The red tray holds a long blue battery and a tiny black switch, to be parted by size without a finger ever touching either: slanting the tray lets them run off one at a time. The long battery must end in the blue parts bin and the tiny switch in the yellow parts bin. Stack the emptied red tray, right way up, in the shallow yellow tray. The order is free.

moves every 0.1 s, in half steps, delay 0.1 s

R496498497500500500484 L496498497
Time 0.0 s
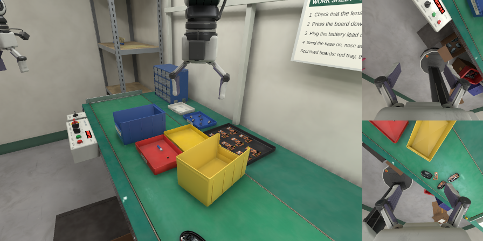C526 R509540360500600500597500477096e508459285 L341540434500600500597500476096e325441371

R493506504502504499500
R489518513503508498468
R480538530506516494500 L497500499
R471560546510524492484
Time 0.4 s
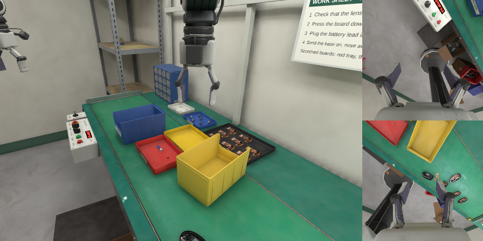C526 R508543362501600502596500473063e507458287 L341540434500600500597500477096e325441371

R465574556511530491500
R462578560512532493479 L497500499
R462578560514532492500
R464578559516532491494
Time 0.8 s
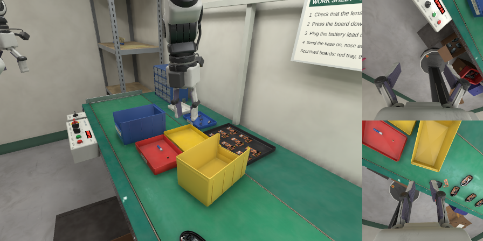C526 R502559374508599507588496452031e500453307 L341540434500600500597500477096e325441371

R464578559514532492500
R465574556514530492500
R466568553514528492500
R468564550512528493500
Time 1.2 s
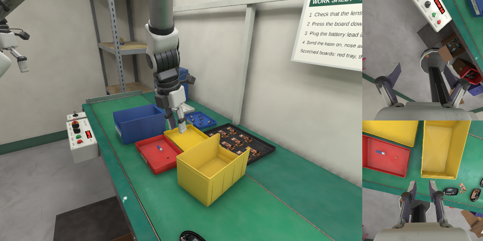C526 R494577388518597513573496432030e483457339 L341540434500600500597500477096e325441370

R469562547510526494500
R471560546510524494500
R473556542510522494500
R476548536510520494500
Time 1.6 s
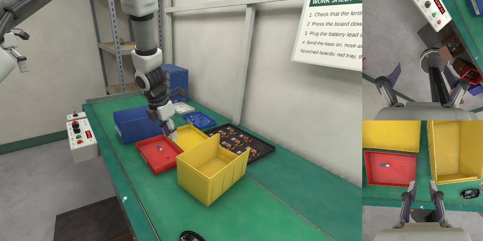C526 R488590398525596515559497420030e470467356 L341540434500600500597500477096e325441370

R481536527510516497500
R487522518506510499500
R493512508503506498500
R497504502502502499500
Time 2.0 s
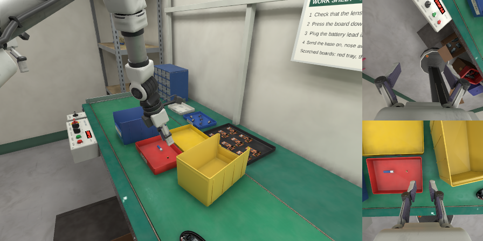C526 R486596403528594517552499415030e464472363 L341540434500600500597500476096e325441370

hold
hold
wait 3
R499498494
R500498491
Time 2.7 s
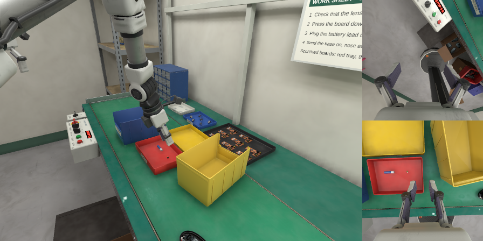C526 R485596403528594517552500415030e464472363 L341540434500600500597500477096e325441370

hold
hold
hold
R499518498
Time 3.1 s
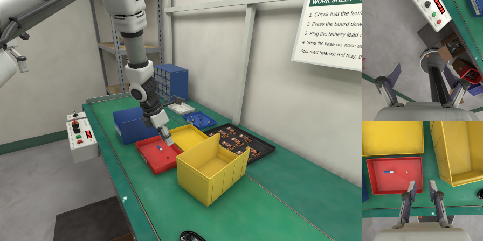C526 R486596403528594517552500415030e464472362 L341540434500600500597500477096e325441370

R502540499
R505568502
R507586505502500499500
R509594504
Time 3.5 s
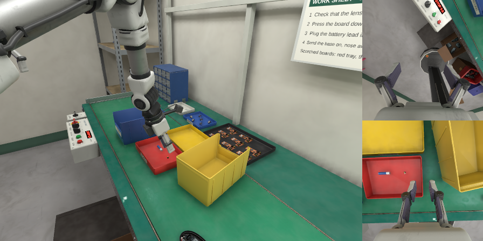C526 R486607403528594517552500415030e465479366 L341540434500600500597500477096e325441370

R508590502
R505572502
R503550501
R503530501
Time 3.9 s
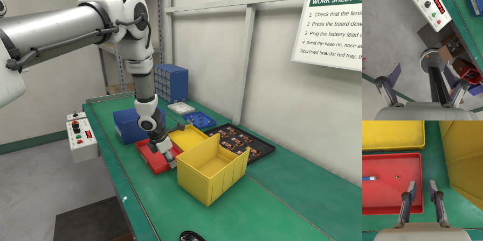C526 R488624405529594517552500414030e466497371 L341540434500600500597500476096e325441370

R502518499
hold
hold
hold
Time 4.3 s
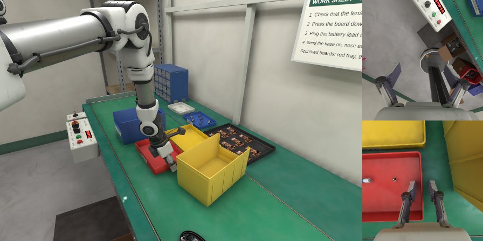C526 R489628405529594517552500415030e466501372 L341540434500600500597500477096e325441370

hold
R498498497500500500470
hold
hold
hold
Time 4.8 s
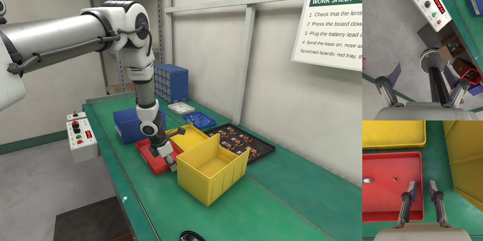C526 R489628405528594517552500415030e466501372 L341540434500600500597500477096e325441370

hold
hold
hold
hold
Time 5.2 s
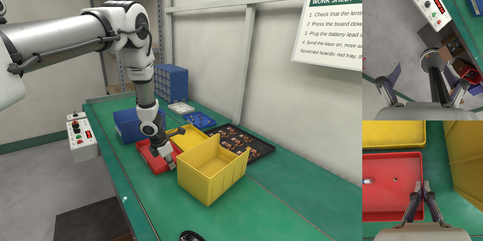C526 R489628405528594517552500415002e466501372 L341540434500600500597500477096e325441370

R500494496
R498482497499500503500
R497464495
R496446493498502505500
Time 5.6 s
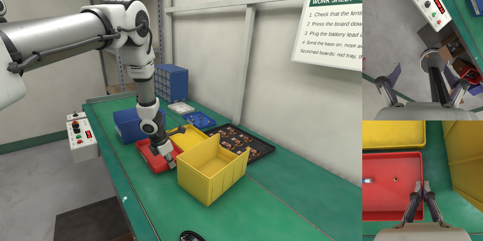C526 R489625405528595517552500415002e467500371 L341540434500600500597500477096e325441370

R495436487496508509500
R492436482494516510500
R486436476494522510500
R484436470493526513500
